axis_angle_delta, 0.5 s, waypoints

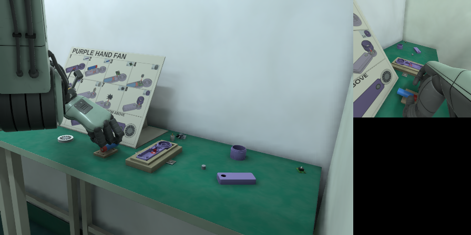R 456 257 37, 41 3 -91, 6 -100 0, 20, tips 22 29 129, 23 84 130, 8 52 90, -13 49 80. Camera -90 -336 368, 80 51 -30, 55 -83 5

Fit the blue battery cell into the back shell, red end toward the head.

position: 1.2 0.0 -2.3; gripper: 1.0; thumb: 0.0 0.5 0.0; index: 0.1 -1.0 0.0; middle: 0.0 0.0 0.0; ring: 0.0 0.0 0.0
